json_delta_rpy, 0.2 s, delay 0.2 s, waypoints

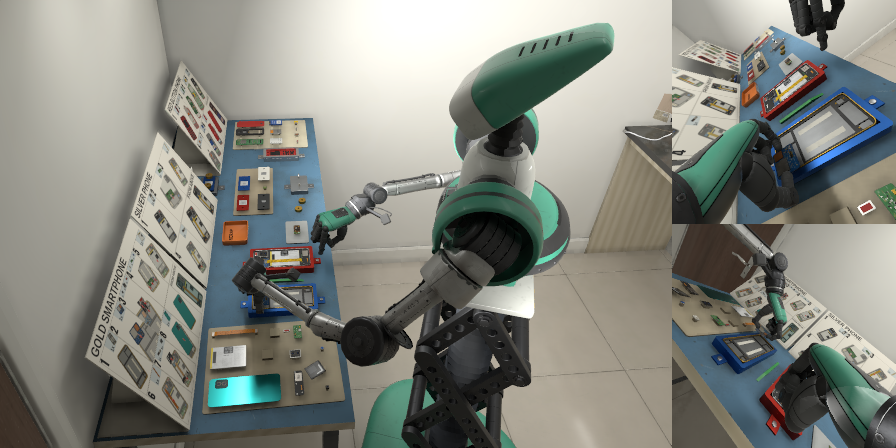R 418 -103 924, 31 31 -90, 65 62 44, 0, tips 21 44 80, 18 48 125, 6 44 74, -10 40 66, -22 39 59. L 526 98 886, 0 0 -100, -39 92 0, 20, tips 16 -23 106, 17 -71 108, 6 -45 66, -10 -41 59, -21 -41 54. Base. Camera 88 1031 1941, 19 -76 -62, -97 -26 2

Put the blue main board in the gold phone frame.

{"right": {"position": {"x": -0.1, "y": 0.1, "z": 0.7}, "thumb": {"thumb_x": 0.0, "thumb_y": -0.1, "thumb_z": -0.3}, "index": {"index_x": 0.0, "index_y": -0.1, "index_z": 0.0}, "middle": {"middle_x": 0.0, "middle_y": 0.0, "middle_z": -0.1}, "ring": {"ring_x": 0.0, "ring_y": 0.0, "ring_z": 0.1}, "little": {"little_x": 0.0, "little_y": 0.0, "little_z": -0.1}}, "left": {"position": {"x": 4.4, "y": -8.8, "z": -6.3}, "rotation": {"roll": 0.0, "pitch": 0.0, "yaw": -1.7}, "grip": 0.17, "thumb": {"thumb_x": 0.0, "thumb_y": -1.1, "thumb_z": -0.5}, "index": {"index_x": 0.1, "index_y": 2.3, "index_z": -0.8}, "middle": {"middle_x": 0.0, "middle_y": 0.5, "middle_z": 0.3}, "ring": {"ring_x": -0.1, "ring_y": -0.1, "ring_z": -0.4}, "little": {"little_x": 0.7, "little_y": 0.5, "little_z": 0.5}}, "base": {"forward": 0.3, "left": -0.4, "turn_left": 0.0}}
